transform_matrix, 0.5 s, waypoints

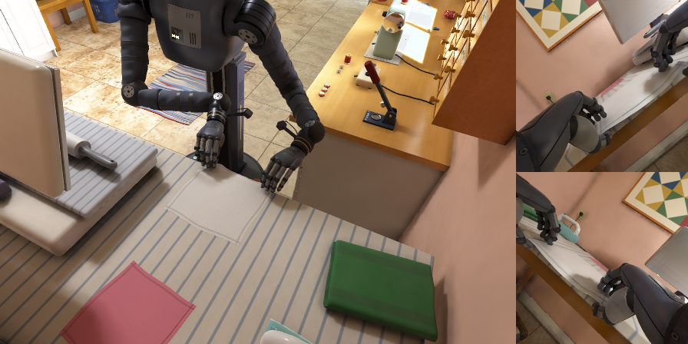R 369 242 6, 60 22 -77, 72 26 64, 28, tips 16 27 124, 21 69 125, 4 71 125, -12 69 122, -28 71 109. L 369 434 7, 63 -13 -77, -75 16 -64, 28, tips 15 -27 123, 21 -69 125, 4 -70 125, -12 -67 122, -28 -69 109. Camera 956 652 723, -63 -27 -73, -44 90 4
right matrix: -0.342 0.720 0.604 0.369 0.940 0.262 0.220 0.242 0.000 0.643 -0.766 0.006; gripper: 0.028; thumb: 0.016 0.027 0.124; index: 0.021 0.069 0.125; middle: 0.004 0.071 0.125; ring: -0.012 0.069 0.122; little: -0.028 0.071 0.109
left matrix: -0.208 -0.751 0.626 0.369 -0.978 0.160 -0.133 0.434 0.000 -0.640 -0.768 0.007; gripper: 0.028; thumb: 0.015 -0.027 0.123; index: 0.021 -0.069 0.125; middle: 0.004 -0.070 0.125; ring: -0.012 -0.067 0.122; little: -0.028 -0.069 0.109

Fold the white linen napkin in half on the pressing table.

right matrix: -0.341 0.719 0.605 0.365 0.940 0.262 0.219 0.243 -0.001 0.644 -0.765 0.002; gripper: 0.025; thumb: 0.015 0.029 0.124; index: 0.021 0.066 0.125; middle: 0.004 0.069 0.125; ring: -0.012 0.066 0.122; little: -0.028 0.068 0.109
left matrix: -0.209 -0.751 0.626 0.365 -0.978 0.161 -0.133 0.434 0.000 -0.640 -0.768 0.003; gripper: 0.026; thumb: 0.015 -0.026 0.125; index: 0.021 -0.067 0.125; middle: 0.004 -0.067 0.125; ring: -0.012 -0.066 0.122; little: -0.028 -0.068 0.109
